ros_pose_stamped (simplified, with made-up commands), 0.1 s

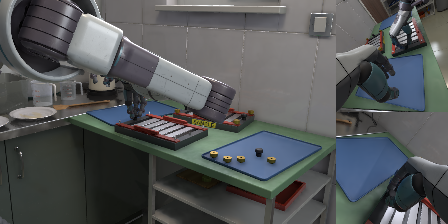R 624 174 60, 3 2 -100, 94 34 4, 16, tips 21 39 153, 30 76 155, 6 75 154. L 627 421 165, 0 0 -100, -41 91 0, 35, tips 21 -30 154, 30 -85 154, 5 -86 154. Base. Camera -315 -945 477, 69 67 -27, 71 -71 2
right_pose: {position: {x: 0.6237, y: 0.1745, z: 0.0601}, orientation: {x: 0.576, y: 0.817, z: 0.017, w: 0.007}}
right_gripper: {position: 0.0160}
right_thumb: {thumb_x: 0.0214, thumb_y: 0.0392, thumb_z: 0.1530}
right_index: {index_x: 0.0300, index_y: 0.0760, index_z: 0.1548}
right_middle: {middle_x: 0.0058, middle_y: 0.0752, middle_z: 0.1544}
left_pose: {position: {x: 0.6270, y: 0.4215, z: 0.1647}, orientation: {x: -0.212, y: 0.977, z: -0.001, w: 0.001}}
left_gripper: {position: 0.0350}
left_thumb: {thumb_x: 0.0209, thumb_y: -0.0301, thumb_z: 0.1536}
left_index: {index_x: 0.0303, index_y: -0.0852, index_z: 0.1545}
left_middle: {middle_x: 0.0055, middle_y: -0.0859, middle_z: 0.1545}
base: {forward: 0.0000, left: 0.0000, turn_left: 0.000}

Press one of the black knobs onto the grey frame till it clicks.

right_pose: {position: {x: 0.6237, y: 0.1745, z: 0.0586}, orientation: {x: 0.576, y: 0.817, z: 0.017, w: 0.007}}
right_gripper: {position: 0.0014}
right_thumb: {thumb_x: 0.0224, thumb_y: 0.0511, thumb_z: 0.1502}
right_index: {index_x: 0.0295, index_y: 0.0681, index_z: 0.1525}
right_middle: {middle_x: 0.0064, middle_y: 0.0730, middle_z: 0.1534}
left_pose: {position: {x: 0.6274, y: 0.4216, z: 0.1644}, orientation: {x: -0.212, y: 0.977, z: -0.001, w: 0.001}}
left_gripper: {position: 0.0345}
left_index: {index_x: 0.0303, index_y: -0.0845, index_z: 0.1549}
left_middle: {middle_x: 0.0055, middle_y: -0.0853, middle_z: 0.1544}
base: {forward: -0.0001, left: 0.0001, turn_left: 0.000}
